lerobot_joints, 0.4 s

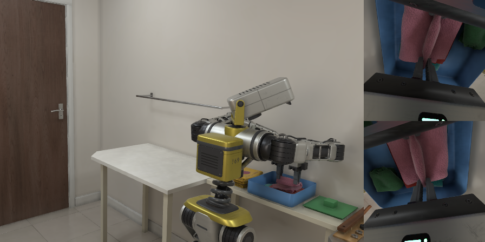R joints 85 19 -94 77 87 -84 -31, 504 -66 81, 0 0 -100, 100 -2 0, 10. L joints 96 11 -113 72 103 -72 -33, 506 38 82, 0 0 -100, -100 1 0, 9. Torso joints 397. Base. Camera -1080 -842 649, 68 72 -16, 73 -68 4
{"right_j1.pos": 84.7, "right_j2.pos": 18.9, "right_j3.pos": -93.7, "right_j4.pos": 76.7, "right_j5.pos": 86.6, "right_j6.pos": -83.5, "right_j7.pos": -31.0, "right_grip.pos": 9, "left_j1.pos": 96.4, "left_j2.pos": 11.0, "left_j3.pos": -112.6, "left_j4.pos": 72.3, "left_j5.pos": 103.3, "left_j6.pos": -71.9, "left_j7.pos": -32.8, "left_grip.pos": 8, "t1.pos": 397.4, "forward.pos": 0.0, "left.pos": 0.0, "turn_left.pos": 0.0}

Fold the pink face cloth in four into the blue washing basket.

{"right_j1.pos": 86.0, "right_j2.pos": 20.1, "right_j3.pos": -92.5, "right_j4.pos": 80.8, "right_j5.pos": 89.3, "right_j6.pos": -87.3, "right_j7.pos": -28.3, "right_grip.pos": 6, "left_j1.pos": 99.2, "left_j2.pos": 12.5, "left_j3.pos": -112.5, "left_j4.pos": 77.0, "left_j5.pos": 106.6, "left_j6.pos": -73.9, "left_j7.pos": -30.9, "left_grip.pos": 5, "t1.pos": 397.9, "forward.pos": 0.0, "left.pos": 0.0, "turn_left.pos": 0.0}
